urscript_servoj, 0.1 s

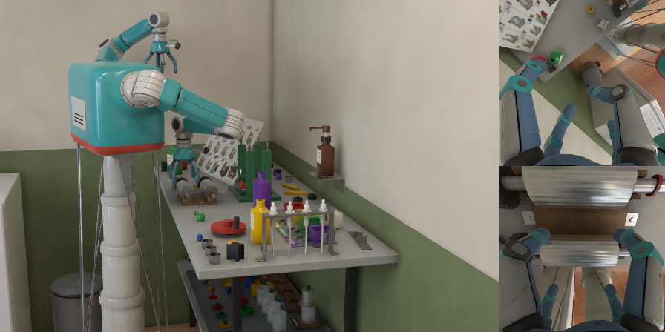R joints 65 15 -85 108 63 -86 -104, 266 3 84, 0 0 -100, -86 -51 0, 107, tips 0 -60 123, 59 0 123, 0 60 123, -60 0 123. L joints 79 89 -36 119 -57 115 -37, 309 348 477, 0 0 -100, -12 -99 0, 26, tips 0 20 123, 65 0 123, 0 -20 123, -66 0 123. Torso joints 590. Base. Camera -662 -2252 646, 46 86 -21, 88 -47 0
servoj([1.1379, 0.2673, -1.4839, 1.8933, 1.0981, -1.5041, -1.8212]) # right
rq_move(39) # right
set_thumb([0.000, -0.060, 0.123]) # right
set_index([0.059, 0.000, 0.123]) # right
set_middle([0.000, 0.060, 0.123]) # right
set_ring([-0.060, 0.000, 0.123]) # right
servoj([1.3810, 1.5483, -0.6291, 2.0780, -1.0020, 2.0025, -0.6543]) # left
rq_move(203) # left
set_thumb([0.000, 0.020, 0.123]) # left
set_index([0.065, 0.000, 0.123]) # left
set_middle([0.000, -0.020, 0.123]) # left
set_ring([-0.066, 0.000, 0.123]) # left
set_torso([0.590])
set_base([0.000, 0.000, 0.0000])

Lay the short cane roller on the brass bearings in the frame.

servoj([1.1129, 0.2421, -1.5165, 1.8415, 1.0625, -1.4740, -1.8306]) # right
set_thumb([0.000, -0.061, 0.123]) # right
rq_move(202) # left
set_index([0.064, 0.000, 0.123]) # left
set_middle([0.000, -0.019, 0.124]) # left
set_ring([-0.065, 0.000, 0.123]) # left
